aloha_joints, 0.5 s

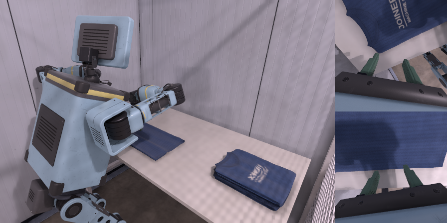R joints 123 7 -106 106 96 -74 87, 377 33 928, 0 0 -100, 18 -98 0, 61. L joints 16 98 11 129 100 -85 2, 346 394 1001, 1 -5 -100, -62 -78 3, 60. Torso joints 436. Base. Camera -365 -880 1560, 69 60 -41, 67 -74 2
[0.279, 1.708, 0.189, 2.258, 1.742, -1.490, 0.037, 0.55, 2.154, 0.120, -1.845, 1.857, 1.673, -1.285, 1.511, 0.56, 0.436, 0.000, 0.000, 0.000]

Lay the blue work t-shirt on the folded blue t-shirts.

[0.367, 1.617, 0.038, 2.140, 1.751, -1.421, 0.140, 0.55, 2.154, 0.122, -1.840, 1.858, 1.672, -1.291, 1.512, 0.56, 0.435, 0.000, 0.000, 0.000]
